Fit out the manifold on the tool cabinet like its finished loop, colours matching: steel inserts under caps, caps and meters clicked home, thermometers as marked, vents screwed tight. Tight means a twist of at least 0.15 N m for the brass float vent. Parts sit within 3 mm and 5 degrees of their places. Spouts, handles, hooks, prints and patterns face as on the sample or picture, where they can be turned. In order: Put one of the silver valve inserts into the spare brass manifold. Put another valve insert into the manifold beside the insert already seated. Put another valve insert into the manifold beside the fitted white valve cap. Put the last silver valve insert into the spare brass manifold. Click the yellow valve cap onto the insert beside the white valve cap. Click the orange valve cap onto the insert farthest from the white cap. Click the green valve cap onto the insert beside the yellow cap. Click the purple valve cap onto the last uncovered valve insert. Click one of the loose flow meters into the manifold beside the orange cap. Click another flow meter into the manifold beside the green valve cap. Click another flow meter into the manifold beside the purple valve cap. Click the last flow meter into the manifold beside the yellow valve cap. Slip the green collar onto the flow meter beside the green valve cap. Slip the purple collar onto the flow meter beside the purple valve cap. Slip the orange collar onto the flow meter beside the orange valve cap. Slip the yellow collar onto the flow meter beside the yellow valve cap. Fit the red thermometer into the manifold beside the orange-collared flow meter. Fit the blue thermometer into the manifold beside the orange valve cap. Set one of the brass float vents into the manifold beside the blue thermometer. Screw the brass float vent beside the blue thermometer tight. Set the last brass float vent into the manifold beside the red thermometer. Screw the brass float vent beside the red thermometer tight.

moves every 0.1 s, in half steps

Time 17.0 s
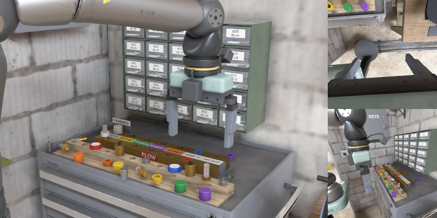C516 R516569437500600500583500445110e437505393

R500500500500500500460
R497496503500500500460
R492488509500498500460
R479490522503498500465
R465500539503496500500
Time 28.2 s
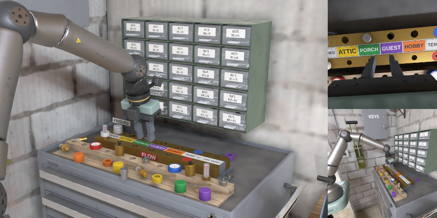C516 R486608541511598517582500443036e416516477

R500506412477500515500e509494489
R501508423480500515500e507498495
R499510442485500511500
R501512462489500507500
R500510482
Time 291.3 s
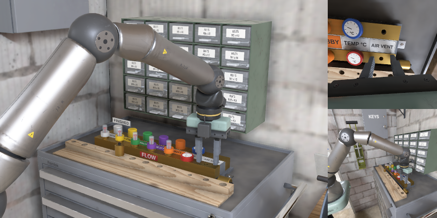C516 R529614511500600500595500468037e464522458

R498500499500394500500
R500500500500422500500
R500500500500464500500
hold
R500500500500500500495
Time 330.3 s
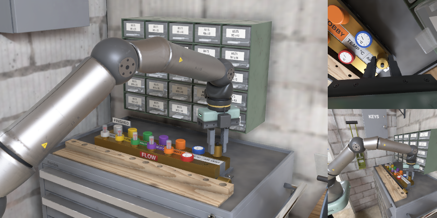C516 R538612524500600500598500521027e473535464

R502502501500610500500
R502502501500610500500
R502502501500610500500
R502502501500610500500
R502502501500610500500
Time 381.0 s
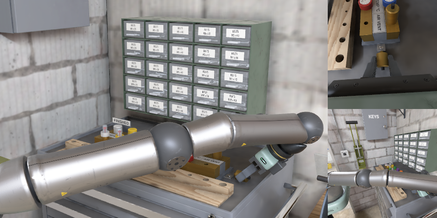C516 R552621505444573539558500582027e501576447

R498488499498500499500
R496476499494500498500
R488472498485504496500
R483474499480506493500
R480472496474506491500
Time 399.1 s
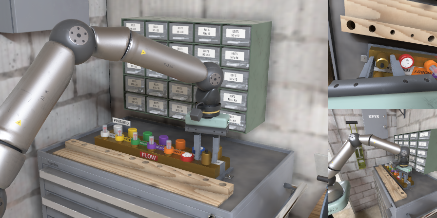C516 R528612511500600500405500531037e449526477

R500500500500402500500
R500500500500394500500
R500500500498392499500
R501498498498392499500
R500500500500392500500
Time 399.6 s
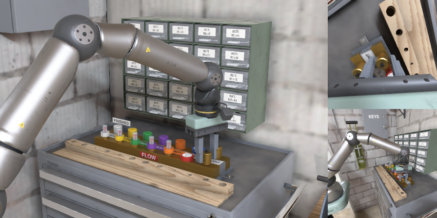C516 R528612511501600500421500438037e453523471

R500500500499392502500
R500500500499392502500
R500500500500392500500
R500500500500392500500
R500500500500392500500
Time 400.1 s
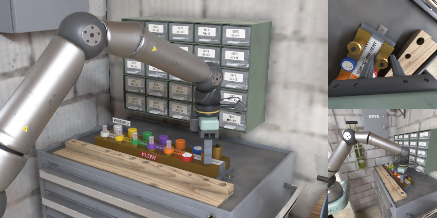C516 R528612511500600500512500401037e457522464

R502500501500392500500
R500500500500392500500
R500500500497392500500
R500500500497392500500
R500500500500392500500
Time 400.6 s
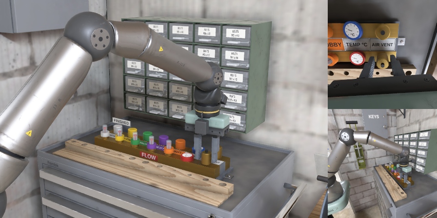C516 R528612511500600499587499450037e462522459

R500500500500392500500
R500500500500392500500
R500500500500392500500
R501500498500392500500
R500500500500392500500
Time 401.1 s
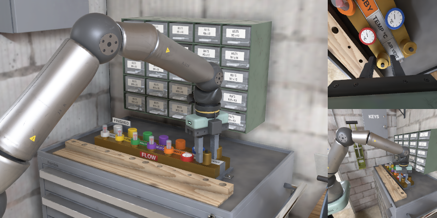C516 R529612511500600500582500557037e466522453

R499502502498392499500
R500502500498392499500
R500500500499392502500
R500498500499392502500
R500500500500392500500
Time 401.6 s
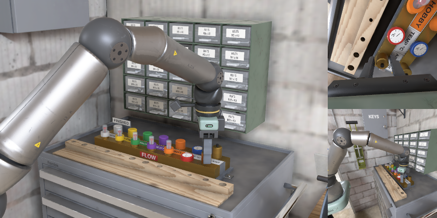C516 R529612511500600500493500600037e471524448

R500502500500392500500
R500500500500418500500
R500498500500460500500
hold
R500502500
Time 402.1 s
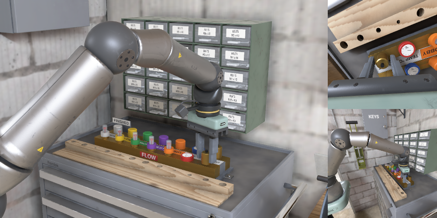C516 R529612511500600500438500579037e474525444

R500502500500502500495
hold
hold
R500500500500500500495
hold
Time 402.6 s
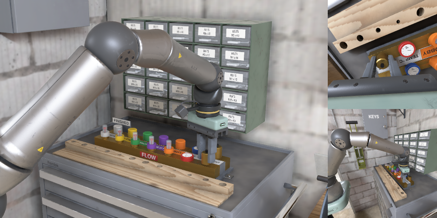C516 R529612511500600500439500579028e474525444

R500500500500500500495
hold
R500500500500500500495
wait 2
R500500500500546500500
R500500500500592500500
R500500500500606500500
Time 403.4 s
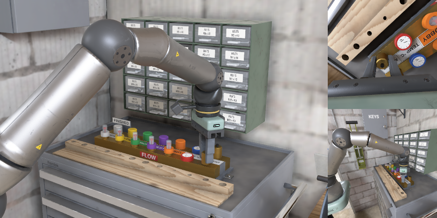C516 R529612511500600500479501598027e472524446

R500500500500608500500
R500500500501608498500
R500500500501608498500
R500500500501608498500
R500500500501608498500
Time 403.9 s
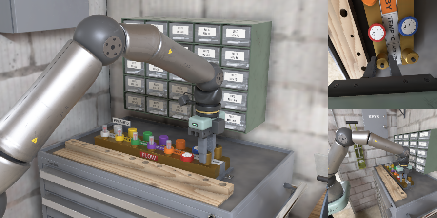C516 R529612511500600499573500569027e467523452

R500500500501608498500
R500500500501608498500
R500500500501608498500
R500500500501608498500
R500500500501608498500
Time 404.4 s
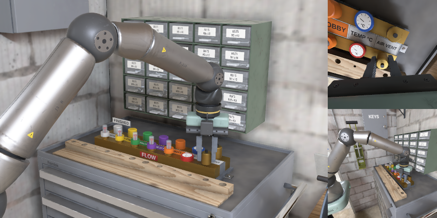C516 R529612511499600499596500473027e463522458

R500500500501608498500
R500500500501608498500
R500500500500608497500
R500500500500608497500
R500500500500608497500
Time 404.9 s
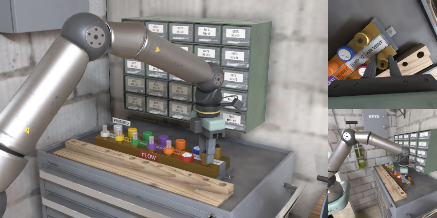C516 R529612511499600500527500404027e459522463

R500500500500608497500
R500500500500608497500
R500500500500608497500
R500500500501608498500
R498500499501608498500
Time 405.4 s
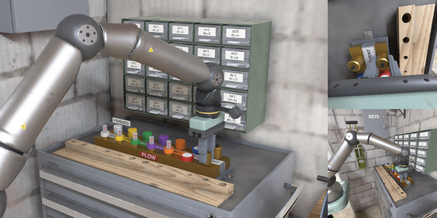C516 R529612511500600500432500427027e454523469

R500500500500608500500
R500500500500610500500
R500500500501610498500
R500500500501608498500
R500500500500600500500
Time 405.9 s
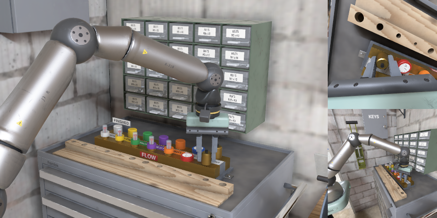C516 R529612511500600500401500511027e450526476

R500500500500562500500
hold
hold
hold
R500500500500500500510
hold
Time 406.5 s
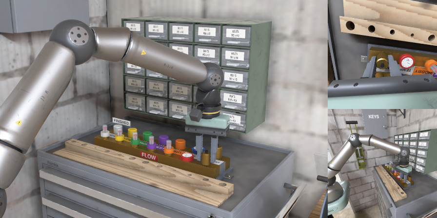C516 R529612511500600500407500538033e449527477

hold
hold
R500500500500476500500
R500500500498432499500
R500500500500402500500
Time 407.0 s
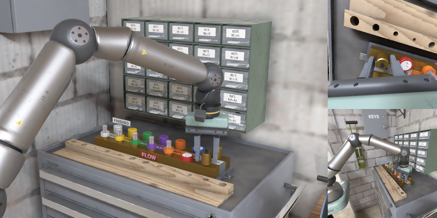C516 R529612511500600500401500515037e450526476

R498500499500394500500
R501500498500392500500
R500498500500392500500
R500498500500392500500
R500500500500392500500
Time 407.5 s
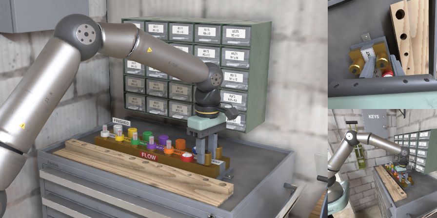C516 R528612511500600500428500431037e454523469

R500500500500392500500
R500500500498392499500
R500500500498392499500
R500500500499392502500
R500500500499392502500
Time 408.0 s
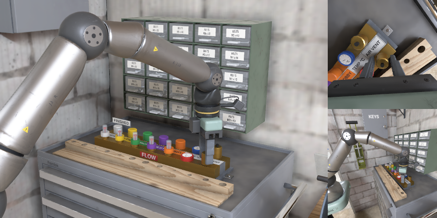C516 R528612511500600500533500405037e458522463

R500500500500392500500
R500500500500392500500
R501500498498392499500
R500500500498392499500
R500500500500392500500
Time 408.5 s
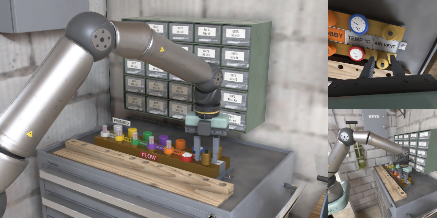C516 R528612511501600500598499479037e462521458

R500500500499392502500
R500500500499392502500
R499500502500392500500
R500502500500392500500
R500502500500392500500
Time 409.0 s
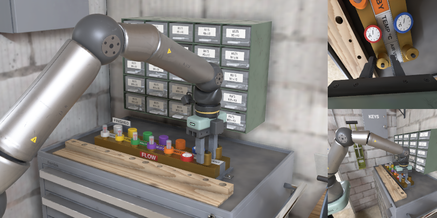C516 R528612511500600500568500573037e467522452

R500500500500392500500
R500498500500392500500
R500500500500392500500
R500502500500392500500
R500500500500392500500
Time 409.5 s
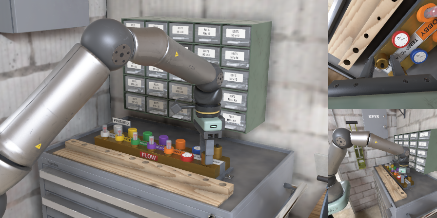C516 R528612511500600500473500596037e472524446

R500500500500416500500
R500500500500460500500
hold
hold
R500500500500502500495
